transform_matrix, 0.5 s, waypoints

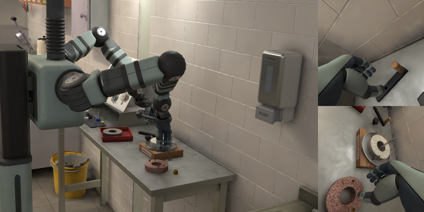R 429 -105 822, -19 -19 -96, 68 68 -27, 33, tips 13 17 104, 17 62 105, 3 62 105, -10 62 102. L 565 245 820, 6 -2 -100, -88 -47 -4, 33, tips 13 -16 105, 18 -62 105, 3 -62 105, -10 -62 102. Base. Camera -336 -1463 1394, 47 85 -25, 88 -47 5
right matrix: -0.711 0.678 -0.186 0.429 0.703 0.685 -0.191 -0.105 -0.002 -0.266 -0.964 0.822; gripper: 0.033; thumb: 0.013 0.017 0.104; index: 0.017 0.062 0.105; middle: 0.003 0.062 0.105; ring: -0.010 0.062 0.102
left matrix: 0.473 -0.879 0.056 0.565 -0.880 -0.474 -0.022 0.245 0.046 -0.039 -0.998 0.820; gripper: 0.033; thumb: 0.013 -0.016 0.105; index: 0.018 -0.062 0.105; middle: 0.003 -0.062 0.105; ring: -0.010 -0.062 0.102
base: 0.000 0.000 0.000

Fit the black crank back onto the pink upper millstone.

right matrix: -0.707 0.681 -0.190 0.429 0.707 0.681 -0.190 -0.106 0.000 -0.268 -0.963 0.766; index: 0.017 0.063 0.105
left matrix: 0.473 -0.879 0.056 0.565 -0.880 -0.474 -0.023 0.245 0.047 -0.038 -0.998 0.820; thumb: 0.012 -0.016 0.105; index: 0.018 -0.063 0.105
